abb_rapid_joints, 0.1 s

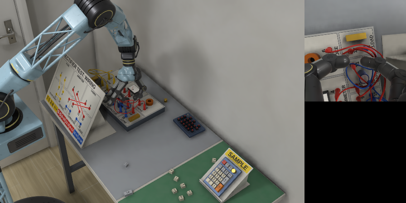R joints 19 51 33 104 -51 61 -124, 659 -37 111, -21 -33 -92, -96 23 14, 19, tips 0 -23 158, 30 124 157, 0 20 160, -30 124 157. Torso joints 582. Base. Camera -204 -1207 1358, 49 58 -65, 76 -64 1
MoveAbsJ [19.4,51.2,32.8,103.5,-51.3,60.9,-123.9], vmax, fine, tool0;
g_MoveTo 19.2;
Set_thumb [0.0,-22.6,158.0];
Set_index [30.3,124.4,156.7];
Set_middle [0.0,19.9,160.3];
Set_ring [-30.3,124.4,157.3];
Set_torso [581.8];
Set_base [0.0,0.0,0.0];

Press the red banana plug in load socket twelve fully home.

MoveAbsJ [19.2,52.2,32.0,103.7,-52.3,59.8,-123.2], vmax, fine, tool0;
g_MoveTo 19.3;
Set_thumb [0.0,-22.0,157.3];
Set_index [30.3,124.7,156.4];
Set_middle [0.0,19.8,160.3];
Set_ring [-30.3,124.7,157.0];
